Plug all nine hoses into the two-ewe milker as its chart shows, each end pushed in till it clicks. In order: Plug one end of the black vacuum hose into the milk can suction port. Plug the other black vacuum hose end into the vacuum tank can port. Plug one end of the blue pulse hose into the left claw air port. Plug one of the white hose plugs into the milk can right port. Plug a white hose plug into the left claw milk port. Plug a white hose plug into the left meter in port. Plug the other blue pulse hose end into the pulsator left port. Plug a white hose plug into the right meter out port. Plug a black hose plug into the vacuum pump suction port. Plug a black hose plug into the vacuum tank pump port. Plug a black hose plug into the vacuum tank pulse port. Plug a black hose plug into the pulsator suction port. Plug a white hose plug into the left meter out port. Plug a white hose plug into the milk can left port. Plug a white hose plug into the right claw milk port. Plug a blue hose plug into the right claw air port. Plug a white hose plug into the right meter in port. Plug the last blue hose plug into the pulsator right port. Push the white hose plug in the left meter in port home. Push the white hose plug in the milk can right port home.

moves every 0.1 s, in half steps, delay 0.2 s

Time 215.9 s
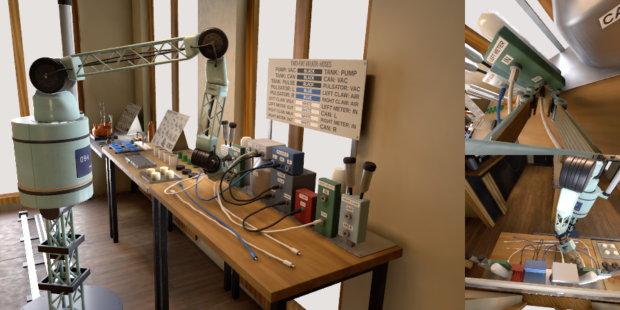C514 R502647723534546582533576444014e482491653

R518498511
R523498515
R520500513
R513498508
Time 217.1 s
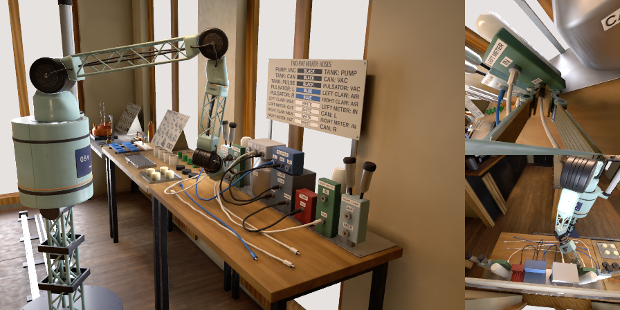C514 R503647724534545582533576445014e482491654

hold
hold
hold
R492496489
R479490471
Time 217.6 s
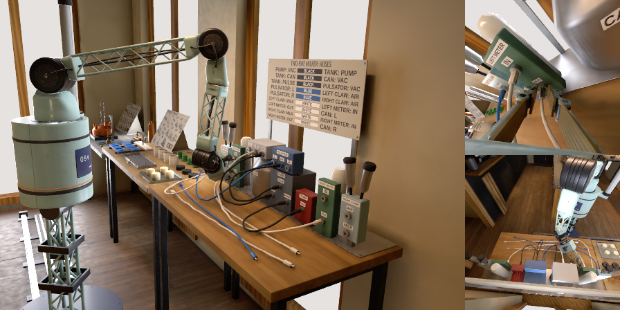C514 R503647724535545583533577445028e482492654

R469474454498502500500
R465454443498506498500
R469436440495510497500
R477422441493516497500
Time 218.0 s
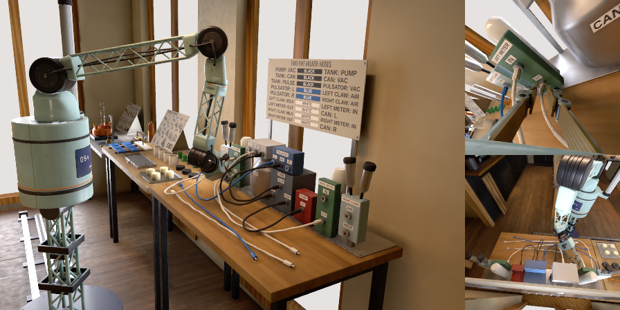C514 R498643716536545581532576443028e481486645

R485414444491518495500
R489412441491520495500
R492416436491520495500
R496418434489522496500
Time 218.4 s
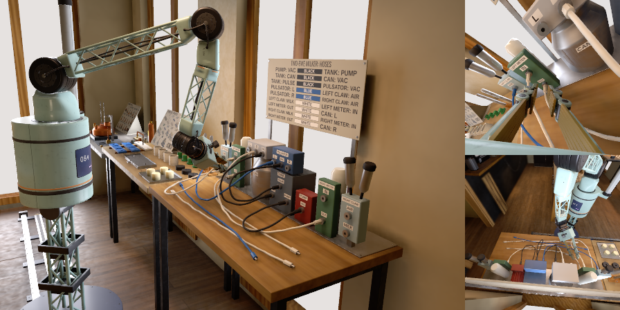C514 R493625703548549573526571435028e474466639

R503422429488522498500
R507426424488522498500
R514432417488524498500
R519438414486526498500
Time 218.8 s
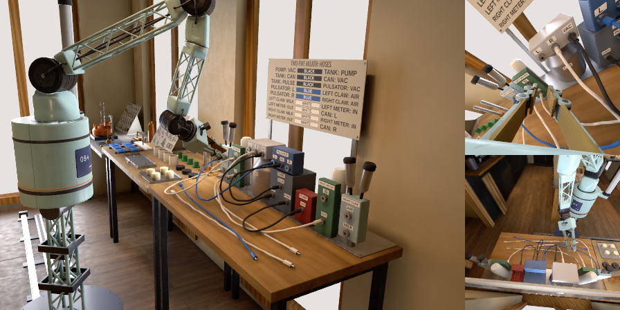C514 R492608687560553559516565425028e464445634

R525446411484528498500
R528454407482528501500
R536464403482528503500
R542474403482528503500
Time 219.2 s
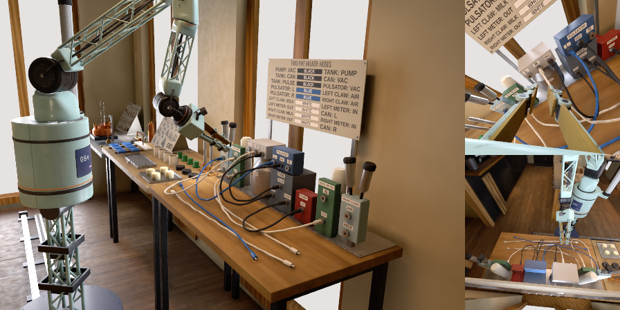C514 R496595668570558542502557418028e452427630

R546484402480528503500
R550494401481530505500
R552504405481530507500
R554512407481528507500
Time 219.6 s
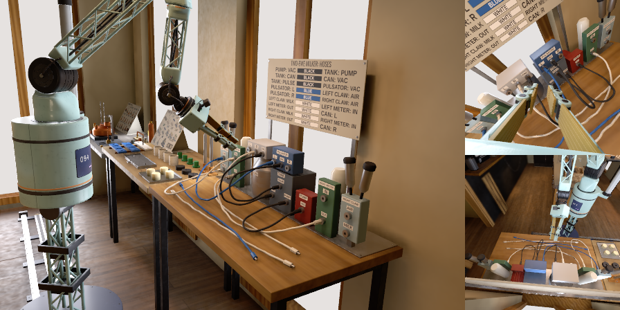C514 R505590647575563522486547413028e444418628

R555518409483528507500
R557524410483528507500
R558532414483528507500
R556538417483528507500
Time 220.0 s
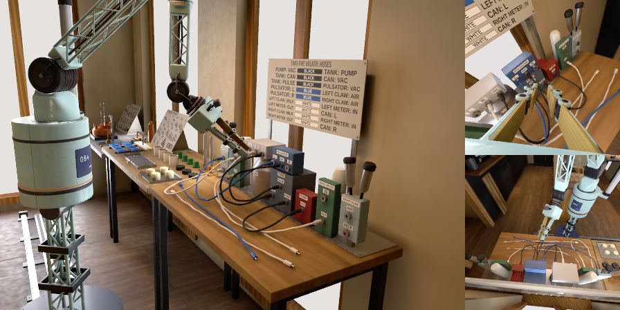C514 R516593626574568501468536412028e445419627

R556544418483526509500
R557546420485526508500
R555552423485526506500
R553554425485524506500
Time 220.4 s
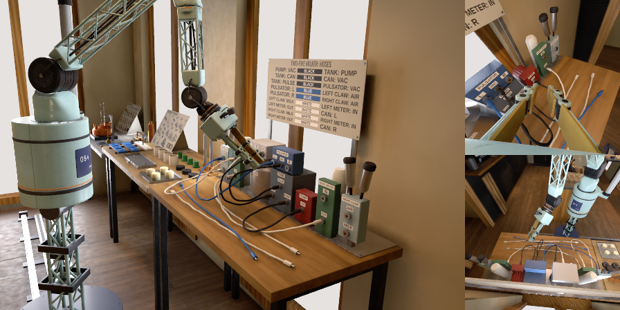C514 R529602608568571483452526416028e451427626

R554558429487524506500
R552560431487524506500
R550564434487522506500
R550568434487522506500
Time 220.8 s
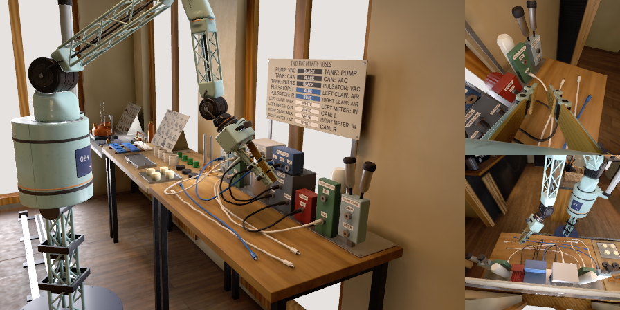C514 R540615591560572467438517423028e461441624

R548568434487520506500
R547568440487520506500
R542562447488518504500
R536554456490516503500
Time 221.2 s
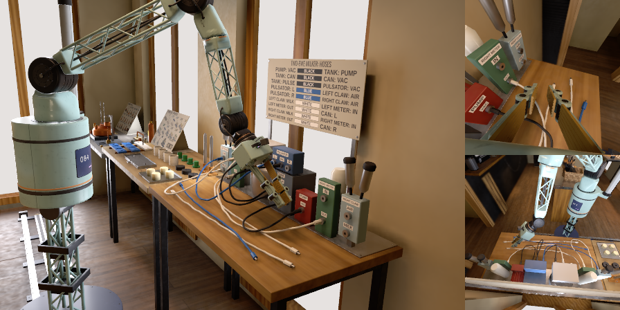C514 R551630576550573453427507432028e470459623

R527542464492512503500
R519530477494508501500
R512518488496504499500
hold
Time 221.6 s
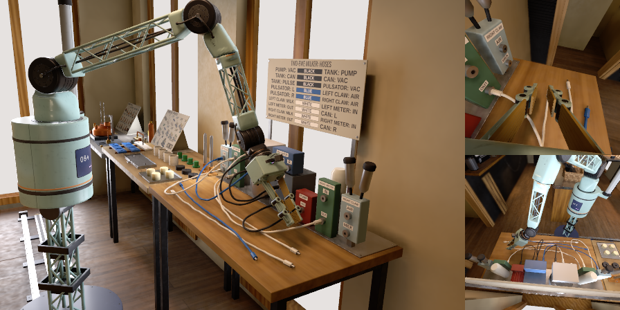C514 R558640567542572444420500440028e475473622

hold
hold
R502500500
hold
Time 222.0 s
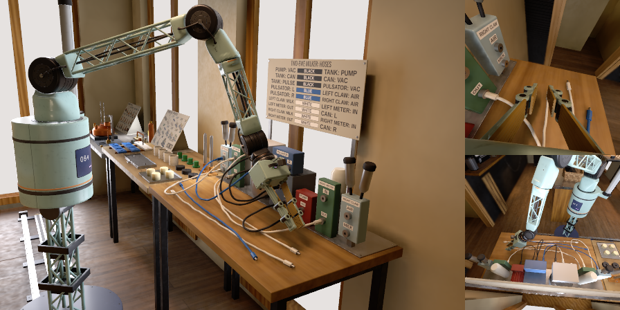C514 R559642566541571443419500441028e475474622

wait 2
R502500498
hold
R500500500
hold
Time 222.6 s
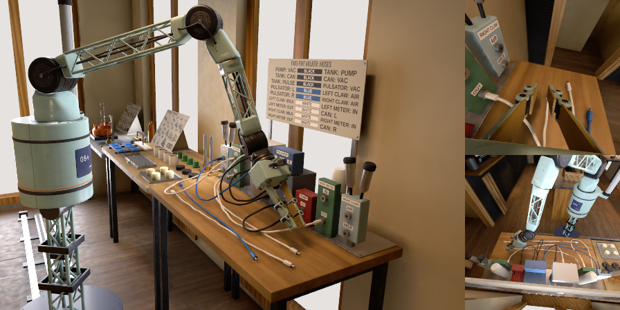C514 R559642565542571443419500441028e476475622

R500502498
R495516491500502500500
R489530481500504500500
R488544474500504500500
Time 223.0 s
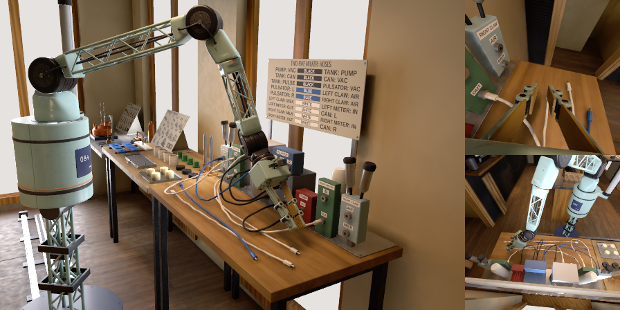C514 R559643565541571443419500442028e476476622

R487550470500504500500
R492550475
R500540484
R501530492
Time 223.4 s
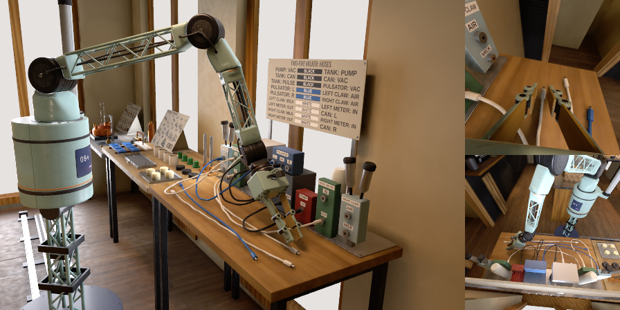C514 R556653559539571442417500444028e478485617

R501522496
R502512498
hold
hold
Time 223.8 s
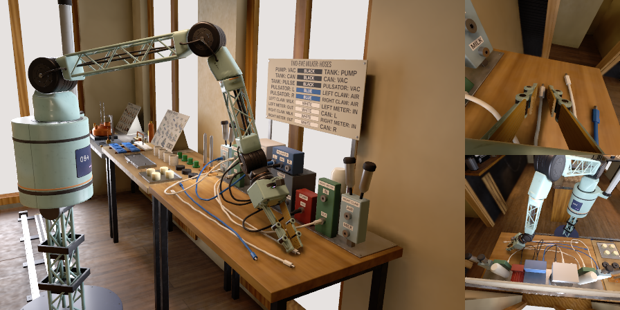C514 R557659557539571441417500444028e479490616

R500500500500500500472
R500500500
hold
hold
hold
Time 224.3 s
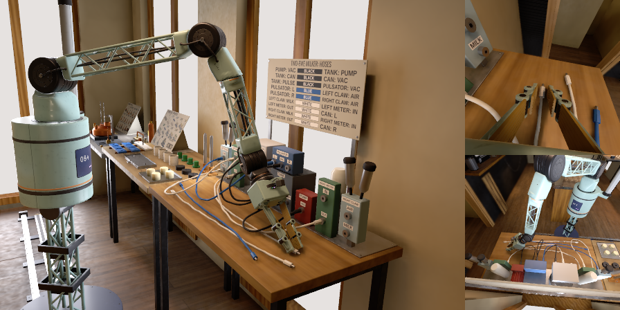C514 R557658557540571441417500444017e479490616

hold
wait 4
R498500502
hold
hold
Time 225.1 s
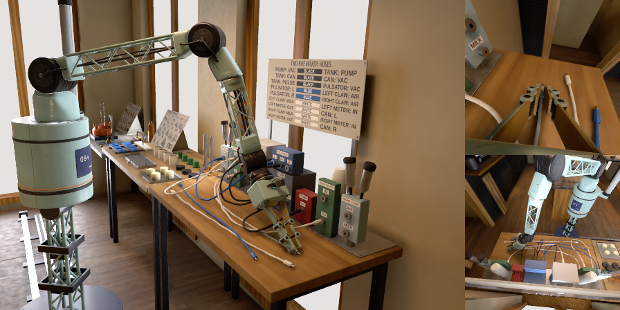C514 R557658557539571441417500444013e479490616

hold
R493476505500502500500
R479452507
R450442506500508502500
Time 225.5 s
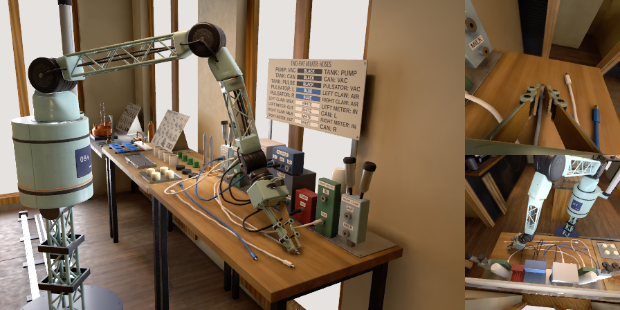C514 R556657558540570441417500444013e478488617

R424446495500514502500
R407452490500518502500
R399456489500518502500
R399458489499518504500
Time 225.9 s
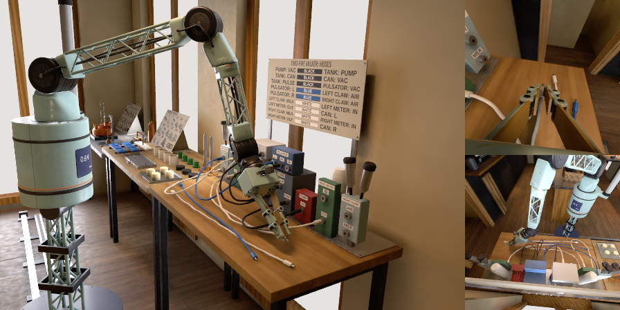C514 R541644558537571439413502450013e474473617

R399456491499518504500
R400452495499518504500
R403450501499514506500
R406446508
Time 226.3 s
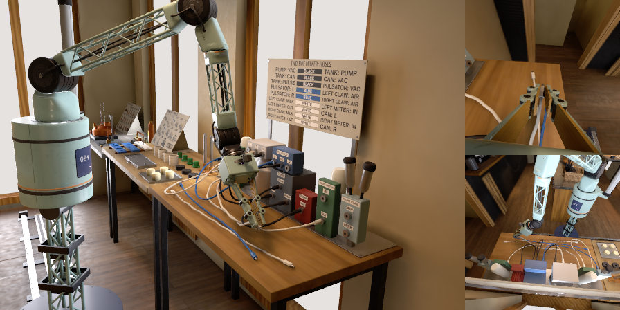C514 R520634557531571436409503459013e468459616

R407444516
R410442522498502502500
R415440525499500504500
R420436531499498504500
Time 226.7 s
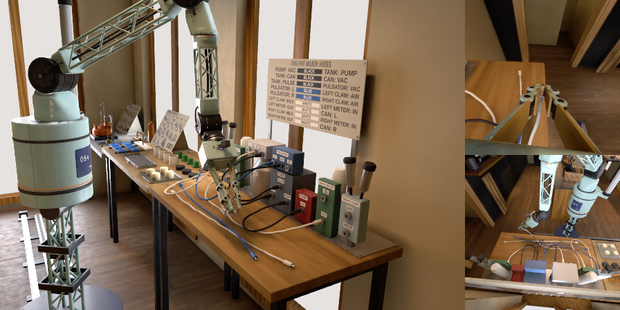C514 R500622561529571436408502460013e461445618

R425432538501494504500
R436428544503488504500
R449424550503484506500
R467420560505480507500
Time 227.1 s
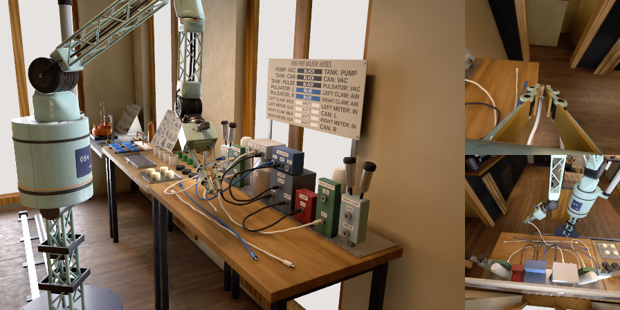C514 R484607569533571438411501454013e451428622

R480420568507474509500
R491420570509472509500
R499420571511468508500
R506424576511466508500
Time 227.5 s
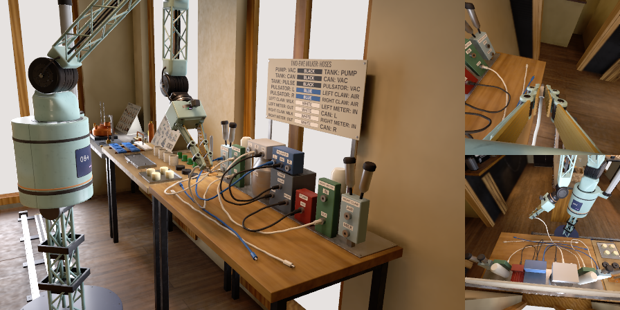C514 R479589584540575448421499438013e435408630

R506428580511466508500
R513438587509464507500
R519450594507464505500
R525464599507462503500
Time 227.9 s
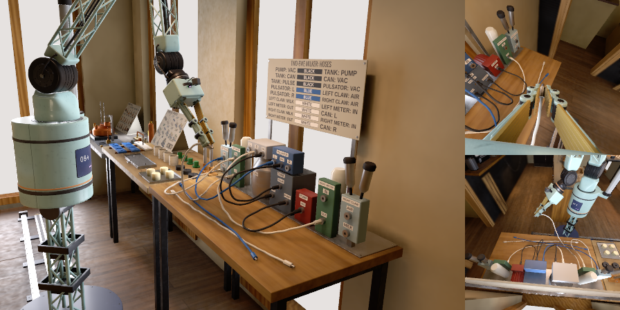C514 R480573601547580462439499421013e415391636

R528478603505462503500
R532490604504464501500
R535498606506464501500
R535500606504464501500
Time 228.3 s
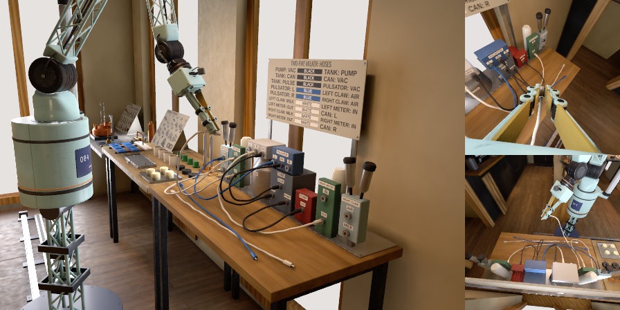C514 R486568623553581476461498408013e408386645

R535498606504464499500
R535500608504464499500
R535504606504464499500
R535504606506464499500
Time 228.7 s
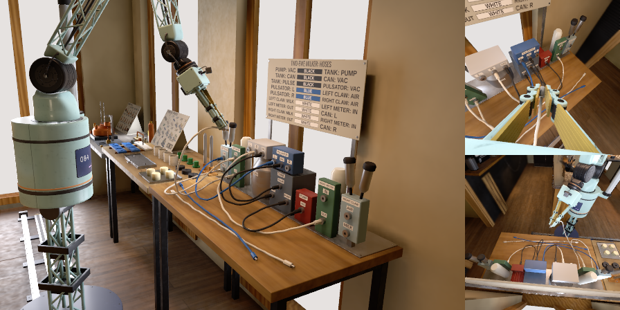C514 R493568646556582490485498401013e409387653

R532512602506464497500
R526538589505464493500
R518568576506462489500
R511586571508462487500
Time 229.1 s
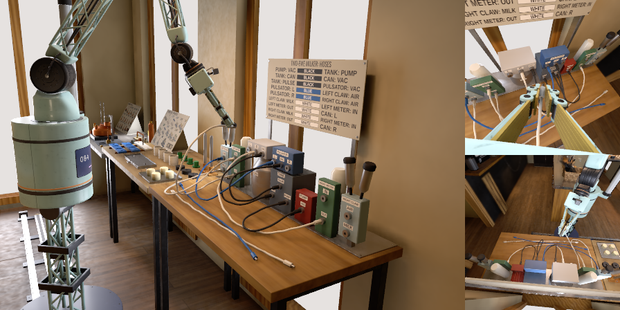C514 R499572668558581504510498401013e415391660

R506588568508462487500
R506588564510462486500
R509586557510464488500
R514572550509472491500
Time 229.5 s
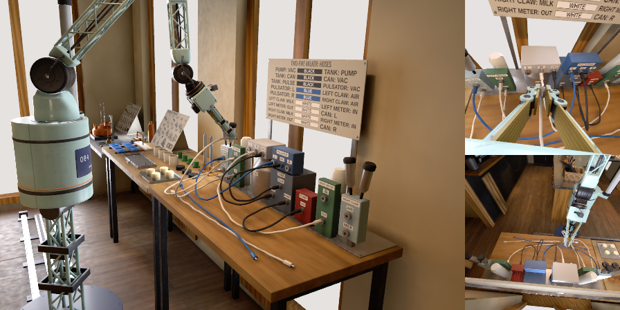C514 R501591682562576522536498407013e437409662

R519554542507480493500
R523534529505488495500
R523518515
R513508506
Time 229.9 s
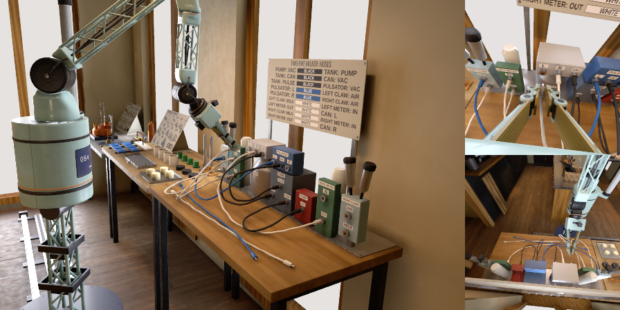C514 R505603692561571535550499413013e451425662

hold
hold
R500500500
hold
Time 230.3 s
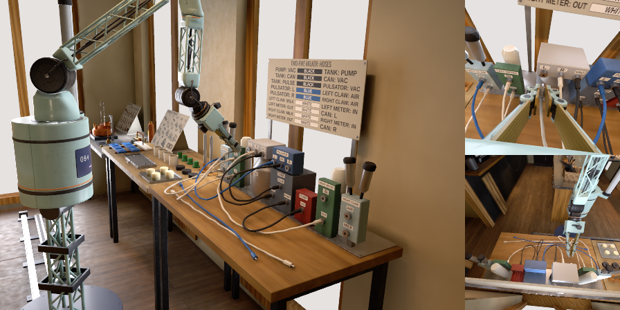C514 R507604692561570536550500414013e452426662

R509500507
R525498516
R532498521
R525500518
R516500512500502500500
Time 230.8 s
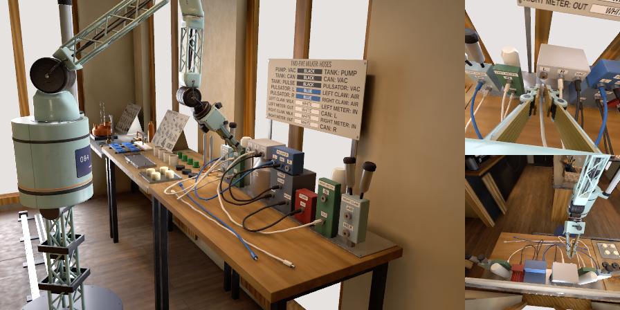C514 R511604695561570536550500414013e452426664

R513502508
R513502508
R518500509
R522500513
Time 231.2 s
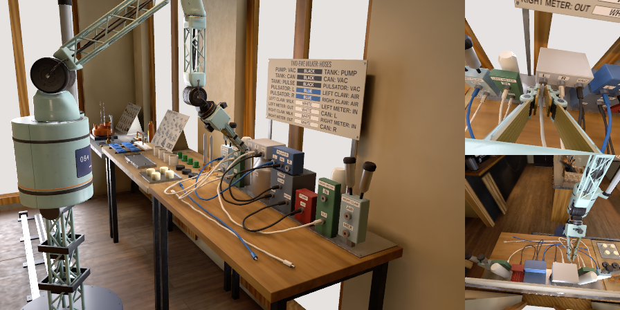C514 R514604697561571535550500413013e452427666

R524500512
R524500512
hold
R513500506
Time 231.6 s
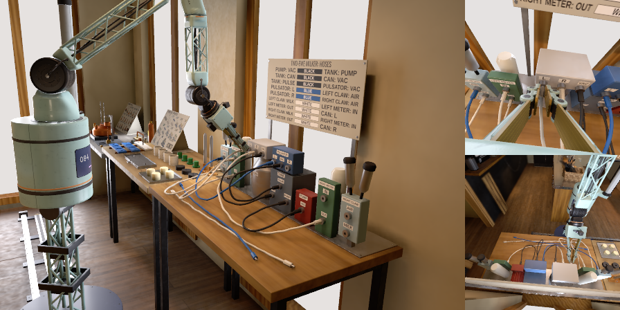C514 R517604699560572535550500413014e451426667

R504500501
R500500498
R498500498
hold
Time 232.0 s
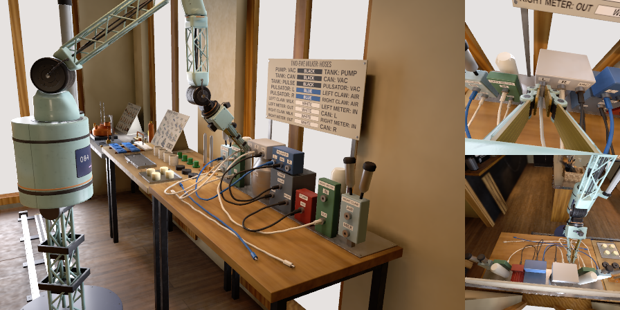C514 R517604699561571535550500413013e452427667

hold
R496500499500500500514
hold
R498498498
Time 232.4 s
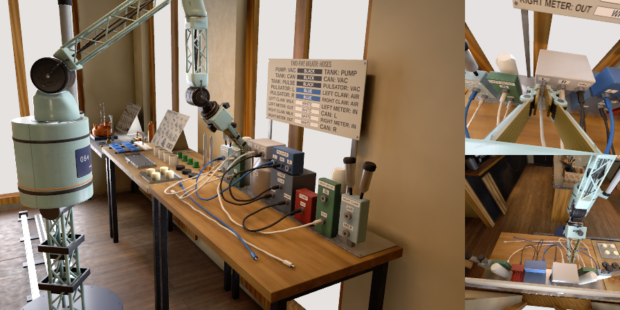C514 R517604698561571536550500413016e452427667

hold
R493494495
R473484484
R462472465500504498500
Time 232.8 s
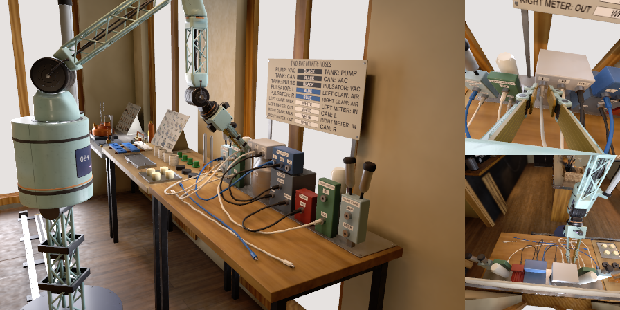C514 R516604698561571536550500413028e452426666

R467462442502512498500
R486460425502520498500
R508462410501528496500
R523468401503534493500
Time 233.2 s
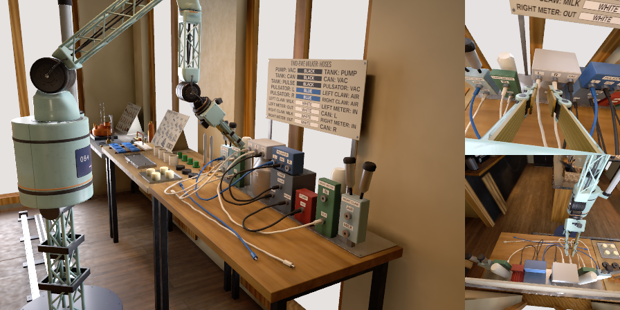C514 R509596686565569531543500410028e447419660

R529474398501536494500
R529480396499538494500
R529486396497538496500
R531496396497538496500
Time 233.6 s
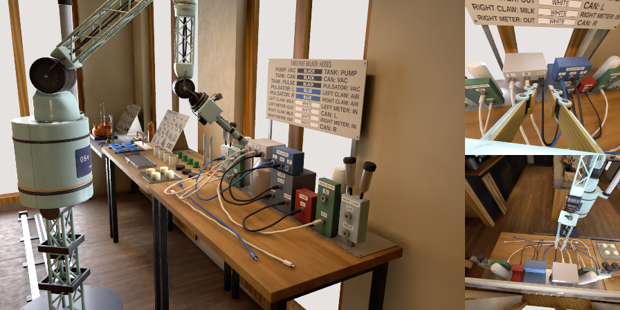C514 R514590664574566515519501402028e444416651

R531502396497538496500
R531508396497538496500
R531514396496538499500
R531522396496536501500
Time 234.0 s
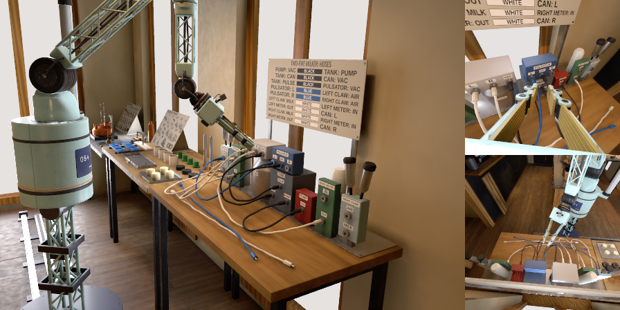C514 R521590642576565496494502400028e445418645

R531526400496534501500
R529532400496532501500
R529536402498532502500
R530540404498530502500
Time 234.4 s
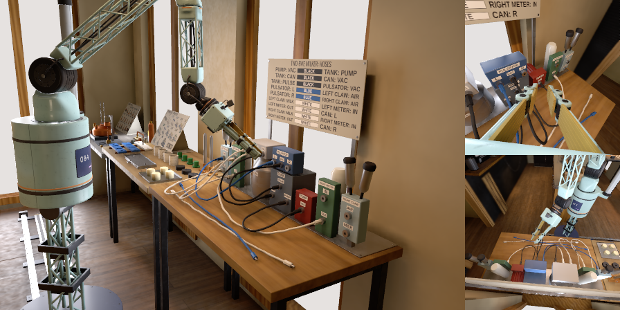C514 R527595619573565479471501404028e450423639

R530544406498528502500
R528548409498526502500
R528550409498526502500
R529552411498524502500
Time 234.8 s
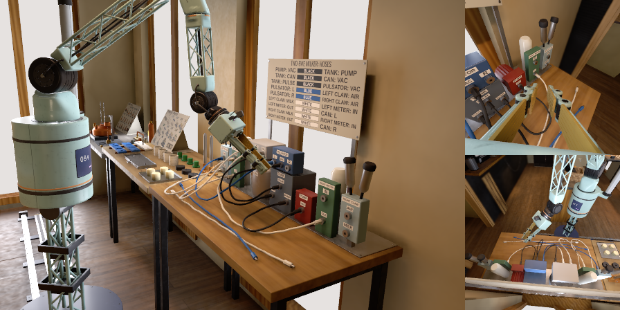C514 R533605599566567466453501412028e456432631

R527554413500522502500
R525556413500520502500
R527558413500520502500
R527560413500518502500
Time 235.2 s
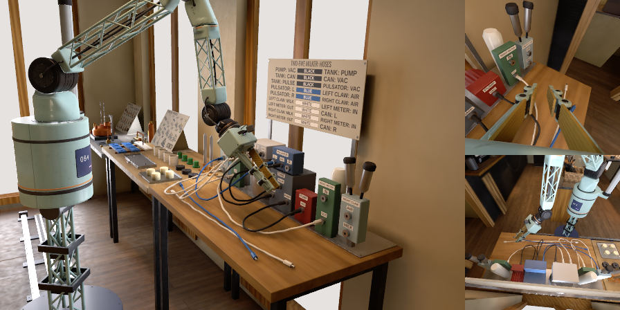C514 R539617579558569457440501420028e462444622

R525560415500516502500
R526558417500516500500
R526560419500514500500
R523556426500512500500
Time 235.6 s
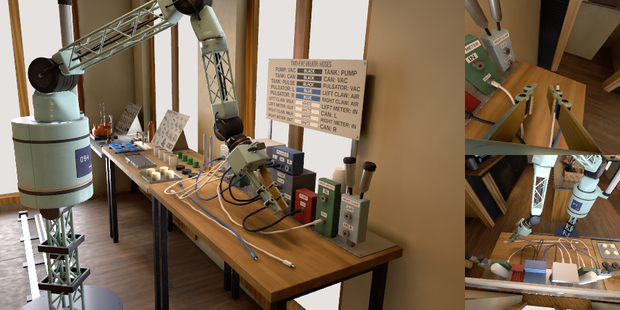C514 R545630560551570450430500429028e467458612

R519546436500510500500
R515536451500508500500
R511526466
R507516479500502498500
